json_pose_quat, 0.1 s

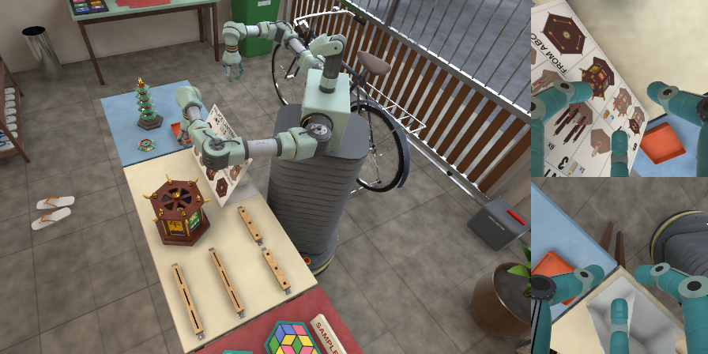R 485 -351 304, 0 0 -100, -80 60 0, 34, tips 0 -25 146, 21 12 147, -22 12 146. L 535 154 281, 0 0 -100, 84 54 0, 60, tips 0 38 147, 33 -19 147, -33 -19 147. Base. Camera 149 1103 1241, 5 -65 -76, -99 -15 7
{"right": {"position": [0.485, -0.351, 0.304], "rotation": [0.001, -0.447, 0.894, 0.000], "gripper": 0.034, "thumb": [0.000, -0.025, 0.146], "index": [0.021, 0.012, 0.147], "middle": [-0.022, 0.012, 0.146]}, "left": {"position": [0.535, 0.154, 0.281], "rotation": [0.001, 0.479, 0.878, 0.001], "gripper": 0.060, "thumb": [0.000, 0.038, 0.147], "index": [0.033, -0.019, 0.147], "middle": [-0.033, -0.019, 0.147]}, "base": [0.000, 0.000, 0.000]}

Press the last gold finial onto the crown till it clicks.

{"right": {"index": [0.021, 0.013, 0.147], "middle": [-0.021, 0.013, 0.146]}, "left": {"position": [0.530, 0.143, 0.265], "rotation": [0.001, 0.479, 0.878, -0.002], "middle": [-0.033, -0.019, 0.146]}}
